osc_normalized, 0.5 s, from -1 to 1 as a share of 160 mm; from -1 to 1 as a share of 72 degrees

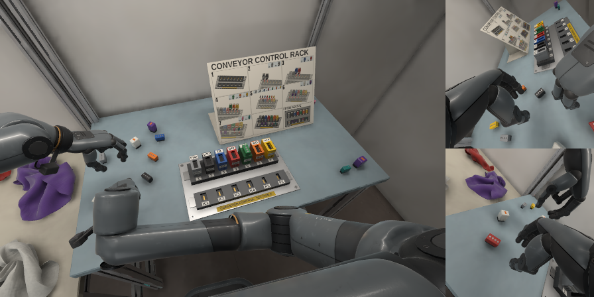R 393 196 951, 0 -1 -100, 93 36 -1, 37, tips 17 20 124, 26 74 124, 6 74 125, -13 40 67. L 515 233 1015, 0 1 -100, -57 82 1, 39, tips 16 -19 123, 26 -74 124, 6 -74 125, -13 -40 66. Base. Camera 124 -15 1502, 60 -13 -79, -20 -98 0

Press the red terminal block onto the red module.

[-0.029, 0.321, -0.029, 0.000, 0.000, 0.000, 0.22, 0.000, 0.000, 0.000, 0.000, 0.000, 0.000, 0.000, 0.000, 0.000, 0.000, 0.000, 0.000, 0.000, 0.000, 0.000, 0.000, 0.000, 0.000, 0.20, 0.000, 0.000, 0.000, 0.000, 0.000, 0.000, 0.000, 0.000, 0.000, 0.000, 0.000, 0.000, 0.000, 0.000, 0.000]
